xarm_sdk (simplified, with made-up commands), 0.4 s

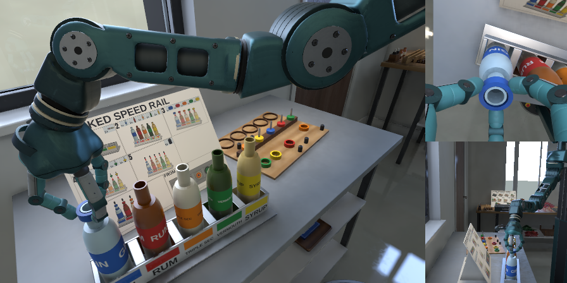R 611 339 225, 1 0 -100, -68 -74 -1, 33, tips 0 -25 152, 21 12 152, -21 12 152. Base. Camera 293 481 503, 42 -74 -52, -89 -46 -6
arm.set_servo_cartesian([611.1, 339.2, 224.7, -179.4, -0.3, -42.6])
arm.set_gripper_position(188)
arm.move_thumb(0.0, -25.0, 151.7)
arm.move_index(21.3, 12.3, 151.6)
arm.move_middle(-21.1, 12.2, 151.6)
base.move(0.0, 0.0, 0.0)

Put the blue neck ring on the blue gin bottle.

arm.set_servo_cartesian([611.4, 339.5, 197.3, -179.3, -0.3, -42.6])
arm.set_gripper_position(102)
arm.move_thumb(0.0, -9.9, 145.2)
arm.move_index(2.1, 0.8, 141.3)
arm.move_middle(-1.8, 0.6, 141.1)
base.move(-0.1, 0.0, 0.0)
